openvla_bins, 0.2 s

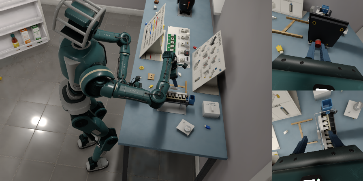R 256 -64 1606, 31 65 69, -13 75 -65, 70. L 91 33 1681, 90 36 24, -13 76 -64, 17. Base. Camera 1371, 6 -64 -76

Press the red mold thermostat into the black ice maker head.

128 128 128 128 128 128 162 133 129 128 128 128 128 0 128 128 128
